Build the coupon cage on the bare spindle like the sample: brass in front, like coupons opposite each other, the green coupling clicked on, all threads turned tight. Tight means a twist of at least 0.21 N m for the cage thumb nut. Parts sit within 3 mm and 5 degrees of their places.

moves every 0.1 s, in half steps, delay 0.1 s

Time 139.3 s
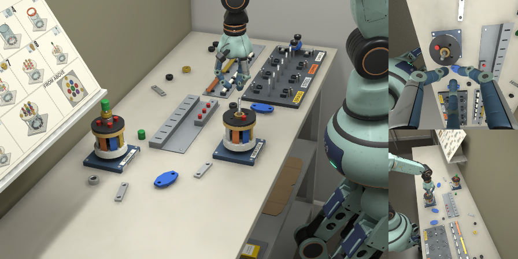C532 R522699625500600499444501583021t500481646i516510647m484509646e593587622

R466560593503480501500
R467564591501478502500
R467566589501478502500
R466566587503478501500
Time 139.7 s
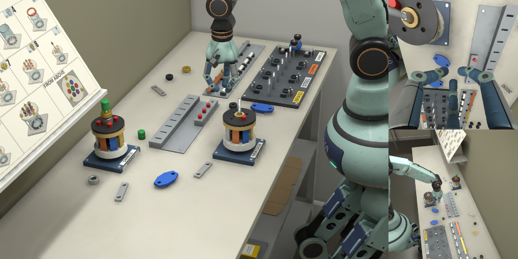C532 R514712645500600499431501572021t500481646i516510647m484509646e578593628

R465568585502480499500
R468564575502482499500
R474552558503488501500
R480538540501494502500
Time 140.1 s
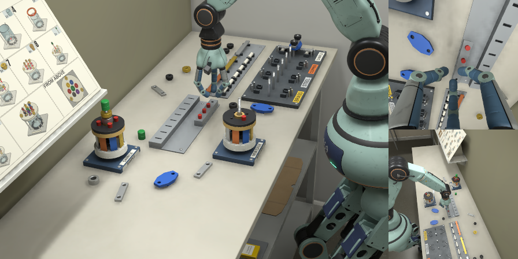C532 R507725663501600499421501561021t500481646i516510647m484509646e563602638

R490520519501498502500
hold
R499500498
R499500498
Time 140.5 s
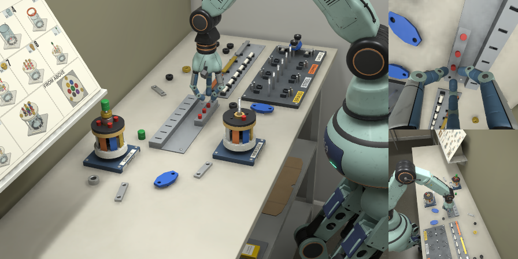C532 R504730668500600500419500559021t500481646i516510647m484509646e558606641

hold
hold
R500516500
R500530500
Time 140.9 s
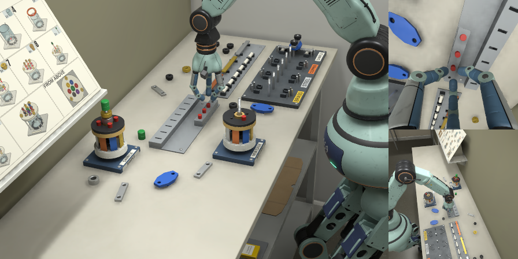C532 R504731668500600500419500559021t500481646i516510647m484509646e558606641

R500532500
R500526500t500505500i495497500m504498500
R502518499
Rt500505500i495497500m504498500
